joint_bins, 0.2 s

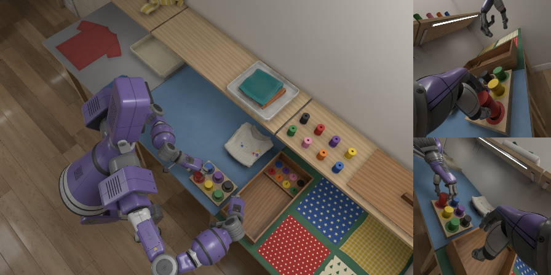R joints 64 86 -37 103 120 -55 -54, 463 -336 901, 8 11 -99, 54 83 14, 52, tips 15 13 124, 24 80 125, 6 80 126, -10 41 66. L joints 67 21 -77 130 -2 -84 57, 384 -89 806, 21 -14 -97, -84 48 -25, 35, tips 15 -20 125, 24 -71 125, 6 -70 125, -10 -43 56. Torso joints 360. Base. Camera 200 -678 2353, 17 44 -88, 94 -34 1

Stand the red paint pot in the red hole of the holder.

128 128 128 128 128 128 128 139 128 128 128 128 128 128 128 128 128 128 128 128 126 129 127 127 126 131 128 54 128 128 128 128 128 128 128 128 128 128 128 128 128 128 128 128
